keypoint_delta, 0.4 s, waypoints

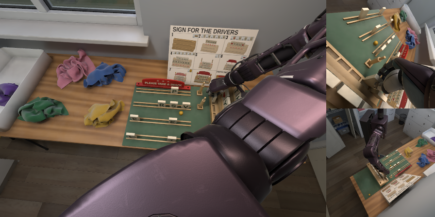R 260 552 347, 26 95 14, -96 25 9, 8, tips 13 30 104, 19 51 103, 3 51 101, -8 34 55, -18 33 50. Base. Head -32 64. Camera 655, 0 90 44, 100 0 0

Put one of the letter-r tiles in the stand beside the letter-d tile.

R499511501500499502516496501t500508498i500498499m500497499l500500499 B500500500
